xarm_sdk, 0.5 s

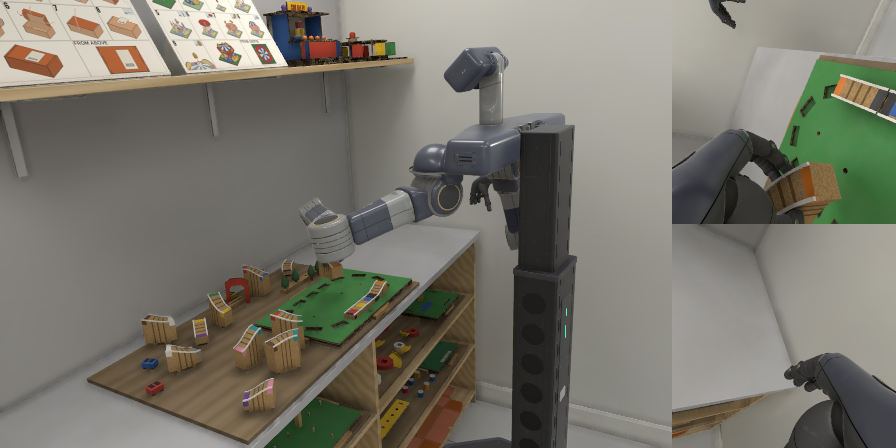R 299 -521 173, 0 0 -100, 83 -56 0, 96, tips 15 -12 123, 21 106 124, 4 106 125, -13 107 122, -28 104 102. L 480 166 145, 43 -5 -90, 13 99 0, 31, tips 15 -24 124, 23 -70 125, 6 -70 125, -10 -43 56, -22 -42 51. Base. Camera -551 1346 725, 62 -73 -28, -78 -63 -8
right.set_servo_cartesian([299.2, -521.4, 172.5, -180.0, 0.3, 55.7])
right.set_gripper_position(850)
right.move_thumb(15.0, -12.0, 123.1)
right.move_index(21.1, 105.7, 124.2)
right.move_middle(4.0, 106.3, 125.3)
right.move_ring(-12.5, 106.7, 121.6)
right.move_little(-28.1, 104.4, 102.2)
left.set_servo_cartesian([480.4, 166.3, 145.0, 179.8, 25.4, 172.3])
left.set_gripper_position(276)
left.move_thumb(14.7, -24.0, 123.9)
left.move_index(23.5, -70.0, 125.2)
left.move_middle(6.0, -70.2, 125.4)
left.move_ring(-10.0, -43.0, 55.6)
left.move_little(-21.9, -41.6, 51.2)
base.move(0.0, 0.0, 0.0)

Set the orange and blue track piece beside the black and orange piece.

left.set_servo_cartesian([445.9, 111.0, 154.0, 179.8, 25.0, 150.5])
left.set_gripper_position(147)
left.move_thumb(15.9, -36.9, 120.9)
left.move_index(23.3, -63.6, 123.2)
left.move_middle(5.8, -64.1, 123.8)
left.move_ring(-10.2, -42.9, 55.5)
left.move_little(-21.5, -41.6, 51.3)
